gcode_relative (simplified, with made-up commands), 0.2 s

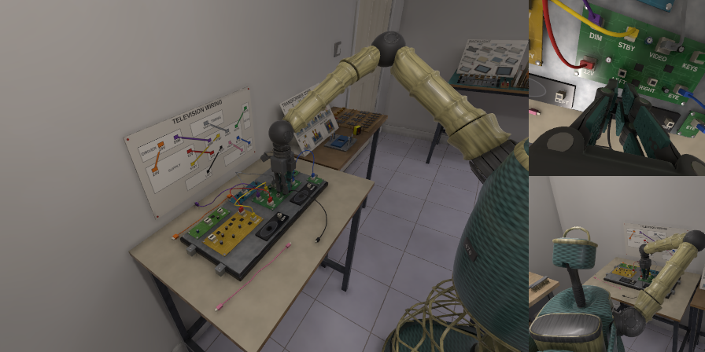R 718 -288 95, -1 0 -100, -44 -90 0, 9. Base. Camera 584 549 718, 20 -81 -55, -98 -20 -7

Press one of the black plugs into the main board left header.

G91 G1 X0.0 Y0.0 Z0.0 A0.0 B0.0 C0.0 S8.0
